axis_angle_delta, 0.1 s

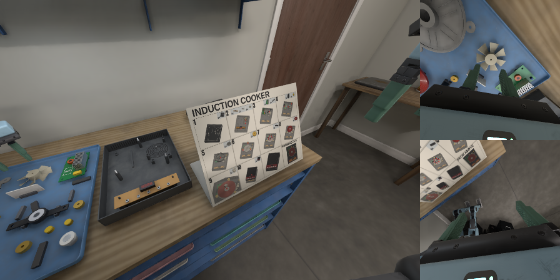R 402 -420 1156, 0 0 -100, 0 -100 0, 110. L 580 570 951, -1 0 -100, 72 -69 -1, 43. Base. Camera 206 -11 1296, 75 -10 -65, -13 -99 0

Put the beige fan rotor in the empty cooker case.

right position: 0.0 0.0 -0.1; rotation: 0.14 0.98 -0.13 0.1
left position: 0.4 0.2 -2.6; rotation: -0.05 -0.15 0.99 1.7
base: 0.0 0.0 0.0
